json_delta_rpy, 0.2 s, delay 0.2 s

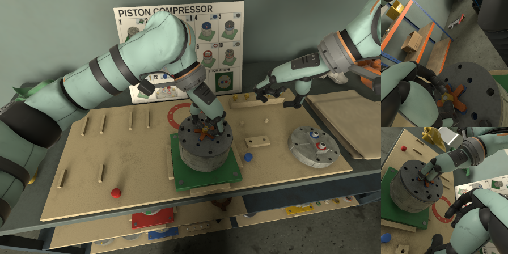R 474 -185 199, 0 0 -100, 34 94 1, 18, tips 14 18 90, 14 61 91, 5 37 63. L 454 -46 137, -1 0 -100, 57 82 -1, 3, tips 14 -27 90, 16 -49 92, 5 -37 55. Base. Head -1 37. Camera 208 -4 459, 63 -1 -78, -2 -100 0

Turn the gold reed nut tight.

{"left": {"position": {"x": 0.1, "y": 0.6, "z": -0.7}, "rotation": {"roll": -0.2, "pitch": -0.4, "yaw": 21.9}, "grip": 0.07, "thumb": {"thumb_x": -0.2, "thumb_y": 1.5, "thumb_z": 0.1}, "index": {"index_x": 0.0, "index_y": -1.0, "index_z": 0.0}}}
